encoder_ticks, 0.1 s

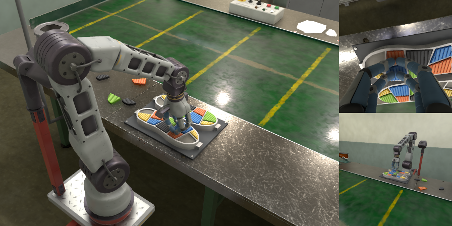R joints 15 -14 136 1 50 -97, 617 -78 53, 12 -2 -99, 14 99 -1, 1, tips 18 -8 144, 18 9 144, -18 9 146, -18 -9 146. Torso joints 205. Camera -170 -614 879, 63 46 -62, 60 -80 2
2220,1890,3598,2055,2622,941,1,18,-8,144,18,9,144,-18,9,146,-18,-9,146,205

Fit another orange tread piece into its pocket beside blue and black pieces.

2217,1888,3610,2060,2605,939,0,18,-8,144,18,4,143,-18,3,142,-18,-2,142,204
